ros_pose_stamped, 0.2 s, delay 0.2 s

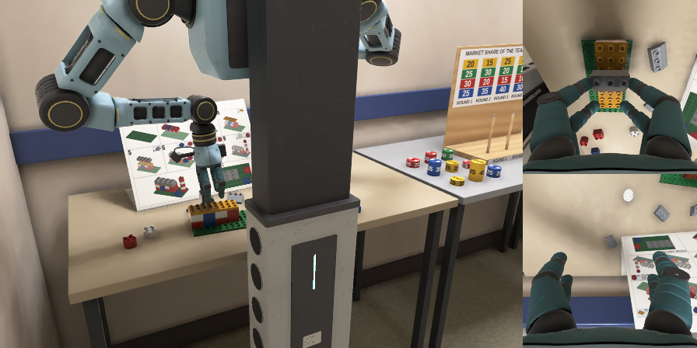R 367 -186 257, 0 0 -100, 0 100 0, 112, tips 19 -66 131, 19 66 131, -19 66 131, -19 -66 131. L 183 101 94, -2 -7 -100, 99 -11 -1, 43, tips 19 30 131, 19 -30 131, -19 -23 130, -19 23 130. Base. Camera -775 386 510, 86 -38 -35, -41 -91 -2
right_pose: {position: {x: 0.3666, y: -0.1864, z: 0.2565}, orientation: {x: 0.000, y: -1.000, z: -0.001, w: 0.000}}
right_gripper: {position: 0.1117}
right_thumb: {thumb_x: 0.0186, thumb_y: -0.0658, thumb_z: 0.1312}
right_index: {index_x: 0.0186, index_y: 0.0657, index_z: 0.1312}
right_middle: {middle_x: -0.0186, middle_y: 0.0657, middle_z: 0.1312}
right_ring: {ring_x: -0.0186, ring_y: -0.0657, ring_z: 0.1312}
left_pose: {position: {x: 0.1833, y: 0.1010, z: 0.0938}, orientation: {x: 0.745, y: 0.666, z: -0.033, w: 0.020}}
left_gripper: {position: 0.0434}
left_thumb: {thumb_x: 0.0186, thumb_y: 0.0301, thumb_z: 0.1312}
left_index: {index_x: 0.0186, index_y: -0.0295, index_z: 0.1309}
left_middle: {middle_x: -0.0186, middle_y: -0.0229, middle_z: 0.1296}
left_ring: {ring_x: -0.0186, ring_y: 0.0228, ring_z: 0.1297}
base: {forward: 0.0000, left: 0.0000, turn_left: 0.000}

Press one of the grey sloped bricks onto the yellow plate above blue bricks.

right_pose: {position: {x: 0.3668, y: -0.1865, z: 0.2564}, orientation: {x: 0.000, y: -1.000, z: -0.001, w: 0.000}}
left_pose: {position: {x: 0.1832, y: 0.1009, z: 0.0819}, orientation: {x: 0.747, y: 0.663, z: -0.034, w: 0.020}}
left_gripper: {position: 0.0285}
left_thumb: {thumb_x: 0.0186, thumb_y: 0.0249, thumb_z: 0.1299}
left_index: {index_x: 0.0186, index_y: -0.0214, index_z: 0.1293}
left_middle: {middle_x: -0.0186, middle_y: -0.0227, middle_z: 0.1297}
left_ring: {ring_x: -0.0186, ring_y: 0.0226, ring_z: 0.1298}
base: {forward: 0.0000, left: -0.0001, turn_left: 0.000}
